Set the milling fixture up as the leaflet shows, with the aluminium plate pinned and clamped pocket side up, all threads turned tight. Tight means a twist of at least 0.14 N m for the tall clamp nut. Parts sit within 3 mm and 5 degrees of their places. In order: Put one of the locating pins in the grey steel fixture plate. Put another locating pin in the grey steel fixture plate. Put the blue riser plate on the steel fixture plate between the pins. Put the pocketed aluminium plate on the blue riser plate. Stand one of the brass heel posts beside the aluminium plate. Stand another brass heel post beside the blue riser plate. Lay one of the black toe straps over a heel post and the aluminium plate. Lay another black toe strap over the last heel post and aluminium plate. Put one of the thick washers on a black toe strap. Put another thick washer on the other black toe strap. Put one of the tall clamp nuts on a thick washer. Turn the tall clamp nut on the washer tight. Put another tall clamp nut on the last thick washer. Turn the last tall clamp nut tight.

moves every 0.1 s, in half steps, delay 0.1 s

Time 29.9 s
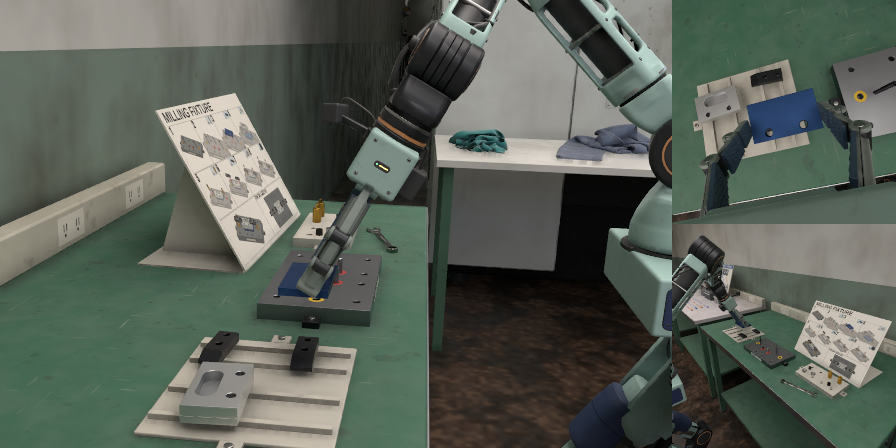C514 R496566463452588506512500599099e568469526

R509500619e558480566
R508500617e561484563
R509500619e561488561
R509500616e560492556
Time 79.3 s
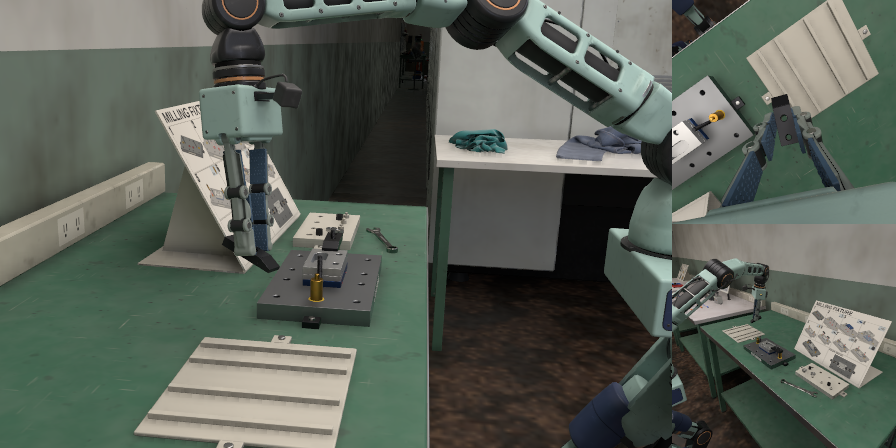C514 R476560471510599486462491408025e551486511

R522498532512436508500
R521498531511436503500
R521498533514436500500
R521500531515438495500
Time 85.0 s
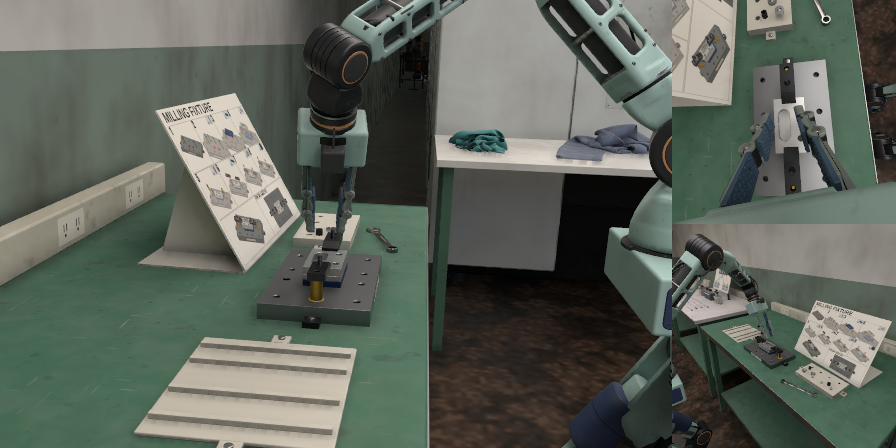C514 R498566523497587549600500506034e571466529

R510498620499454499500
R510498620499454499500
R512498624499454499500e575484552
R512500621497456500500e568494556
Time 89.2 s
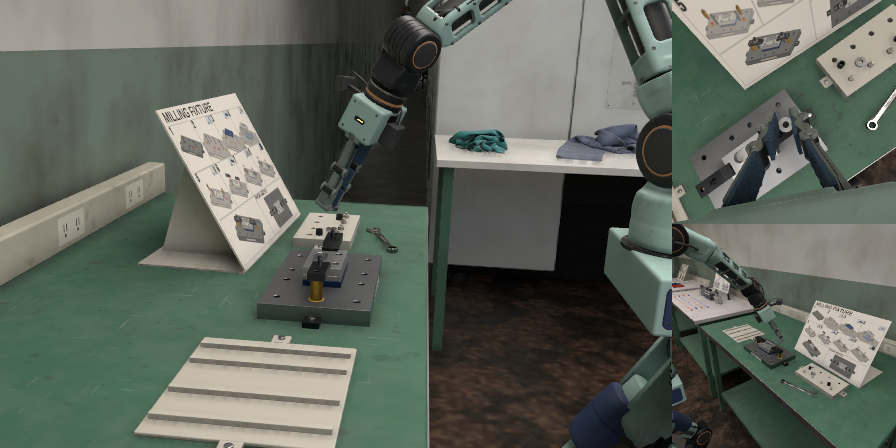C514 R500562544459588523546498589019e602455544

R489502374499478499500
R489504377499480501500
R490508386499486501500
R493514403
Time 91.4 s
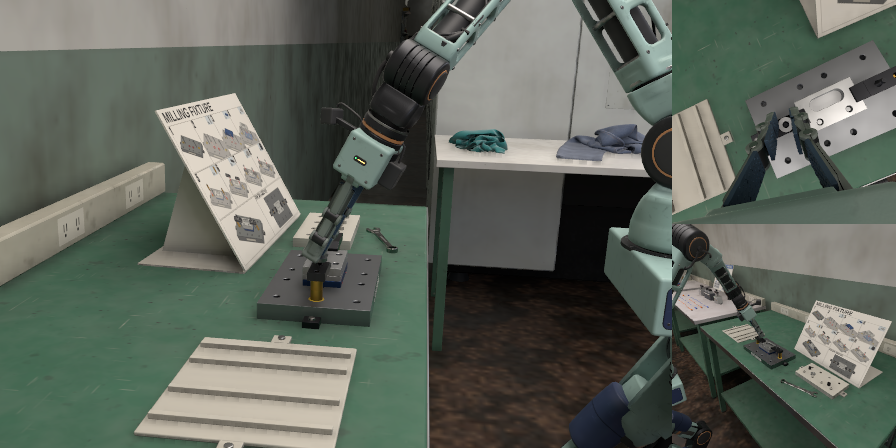C514 R496572504457589515531499595019e584459535

R500510500e496502502
R500510500e496502502
Re497500500
R499504501499500499500
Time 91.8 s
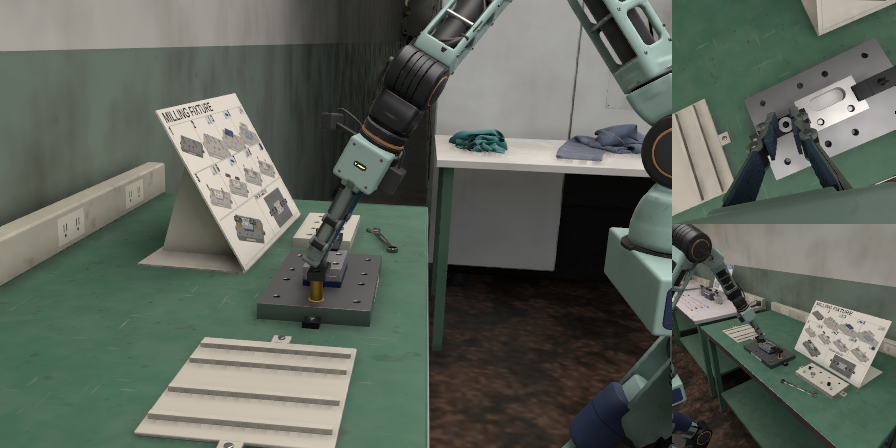C514 R496573504456589515531499595019e583460536

hold
hold
R500500500
hold
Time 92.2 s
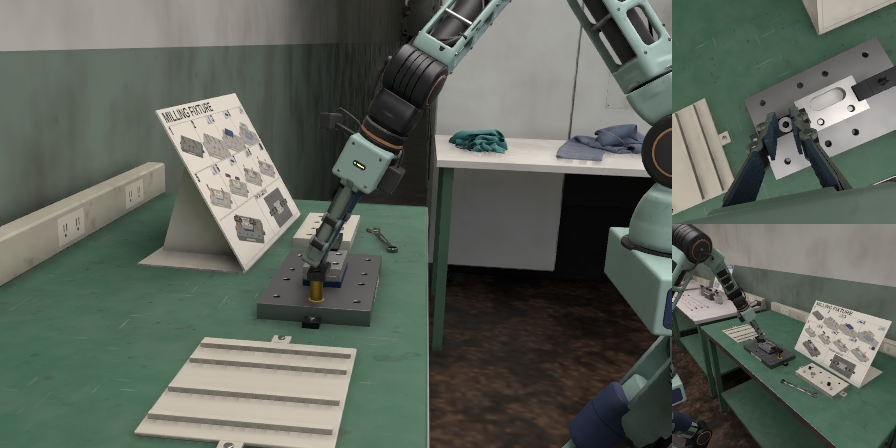C514 R495573504457589514531499595019e583460536

hold
hold
R500500500500500500514
hold
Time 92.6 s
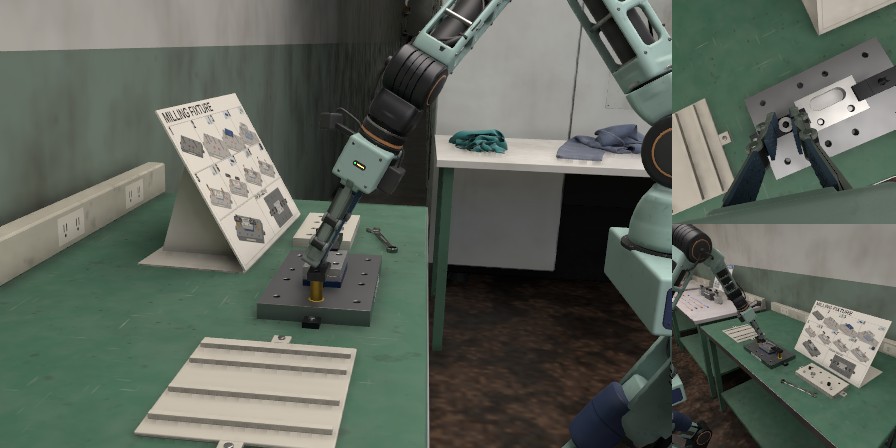C514 R495573504457589514531499595020e583460536

hold
hold
hold
R499490504
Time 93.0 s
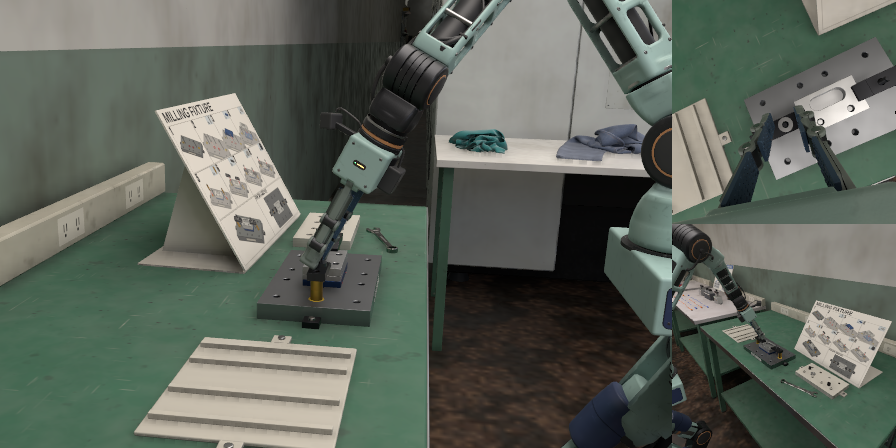C514 R495573504457589514531499595034e583460536

R500474511
R504466540
R503468572
R504482598500502500500
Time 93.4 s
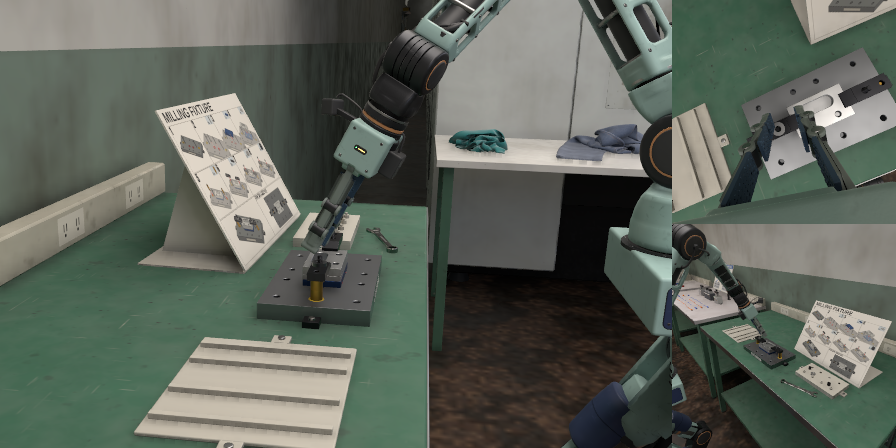C514 R496568510457589515531499595034e588457537

R505494612500504500500
R505500617501506501500e537504543
R503500616501506501500
R505500614500506500500
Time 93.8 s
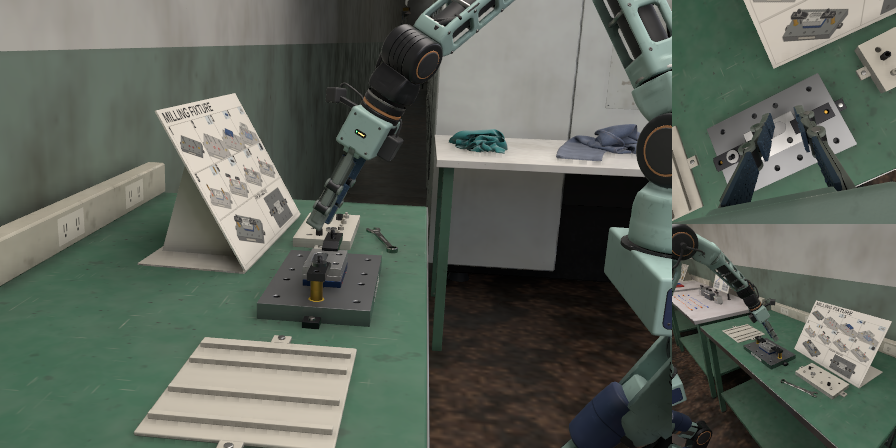C514 R497566535457589516534499594034e597457545

R506498616500506500500
R505498620501506501500
R503500616501506501500
R505500617501506501500
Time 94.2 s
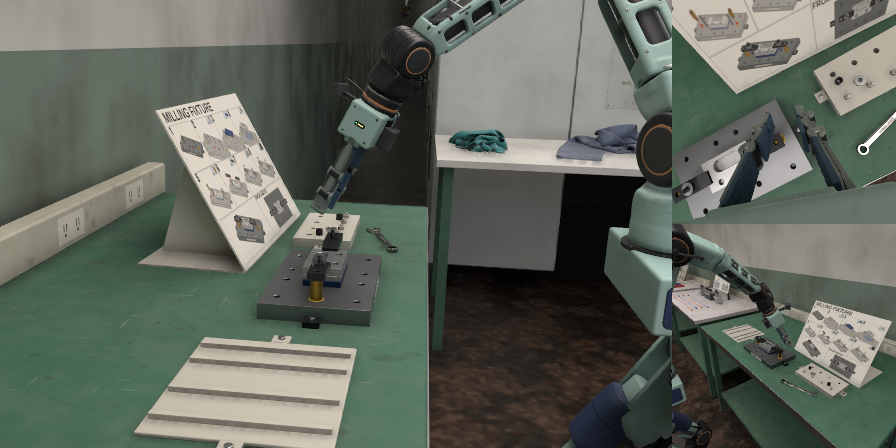C514 R498566560457589517537500593034e603460555

R506500619501506501500e523530552
R505506617501506501500
R505516612501506501500
R504534595
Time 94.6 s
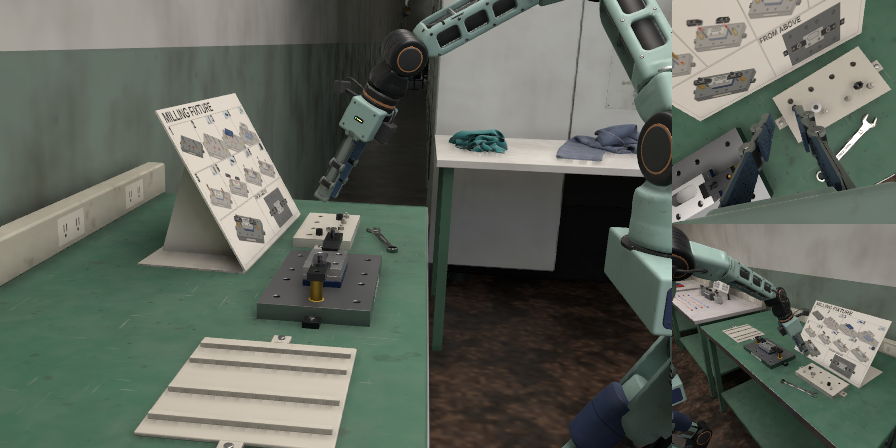C514 R500567586458589519541500591034e608466566

R502552565
R500554538
R499540513
R500522500
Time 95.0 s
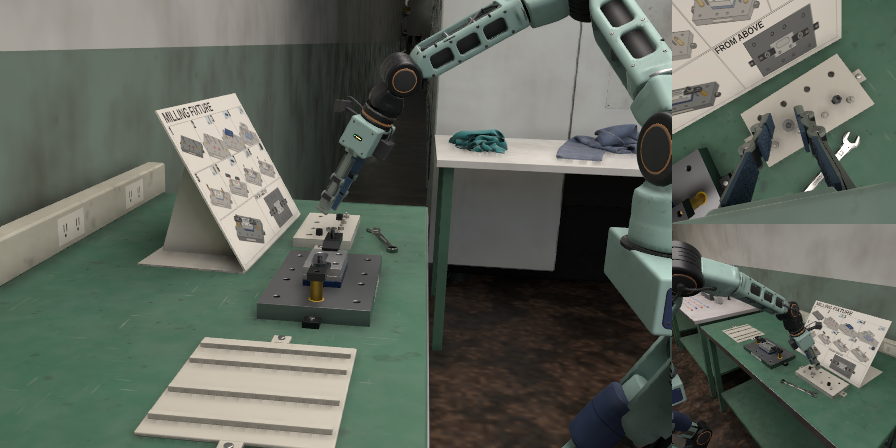C514 R500578599458589520542500591034e608474574

hold
hold
R503508500500490500495
R503516500500480500500
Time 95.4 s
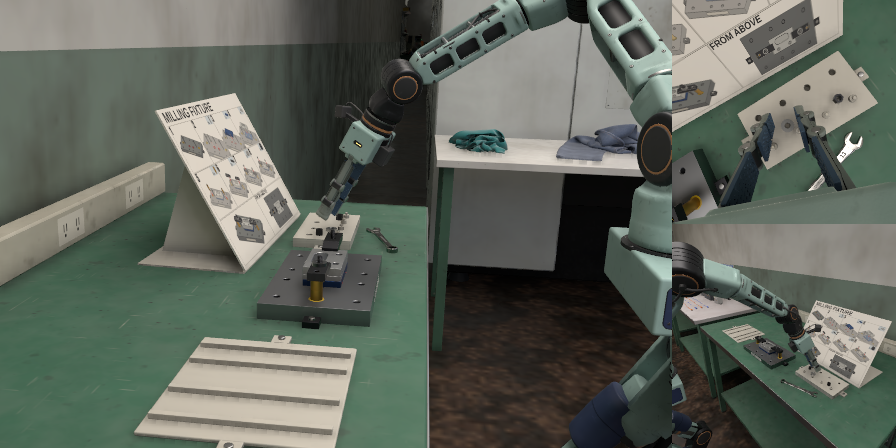C514 R501579598458588520541499591033e606475574

R503522500500478500500
R503522497500480500500
R501522499500488500500
R500518500
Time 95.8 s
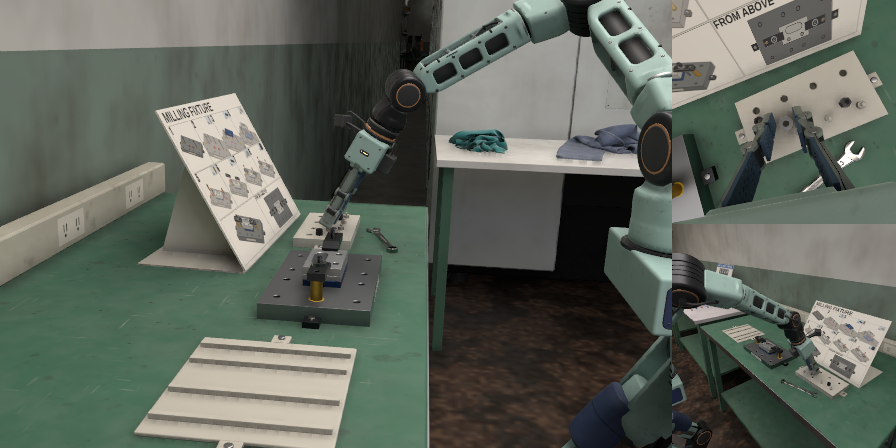C514 R501584598455588514528499596029e609480580

R500510500
hold
hold
R500504500499500499483
hold
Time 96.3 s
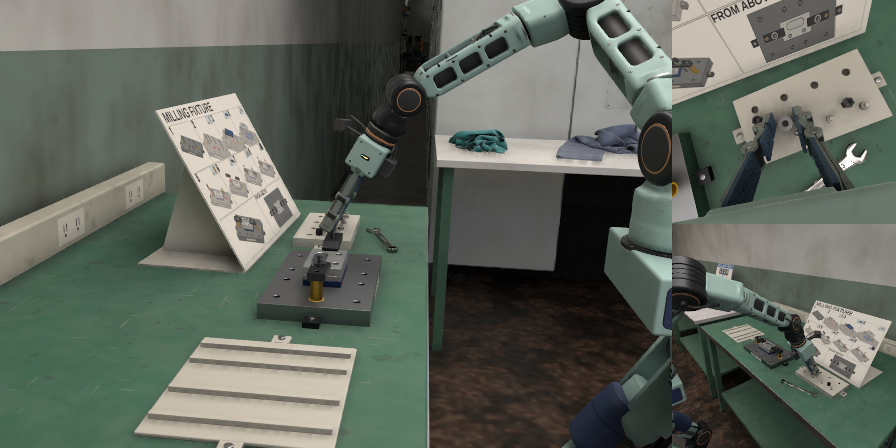C514 R501586598455588513526499597029e609482581

hold
hold
hold
hold
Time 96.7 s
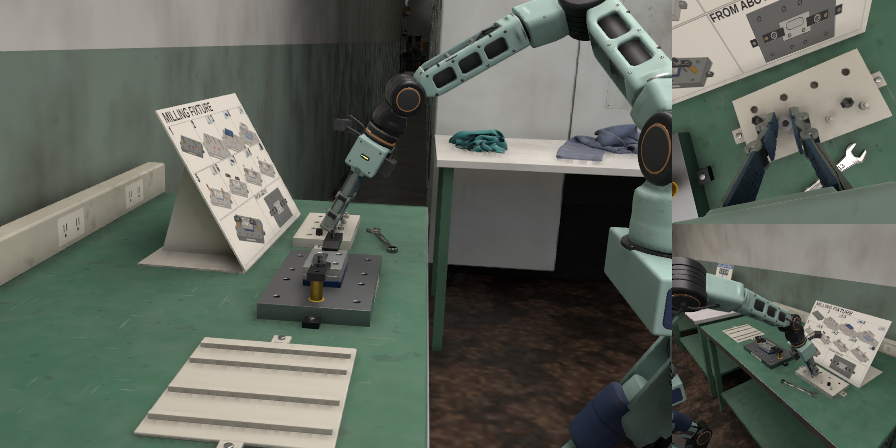C514 R501586598455589512526500597021e609482581

R501494499
R501476499
R499450499
R498426496500502500500e521476487
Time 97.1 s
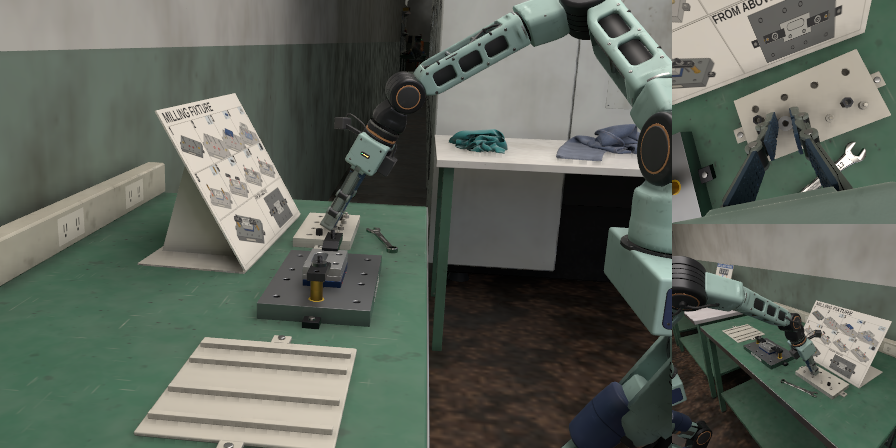C514 R501584598455589512526500597020e610481581

R501418476500504500500e519464477
R501422446500506500500
R499442417500508500500
R499474400500508497500
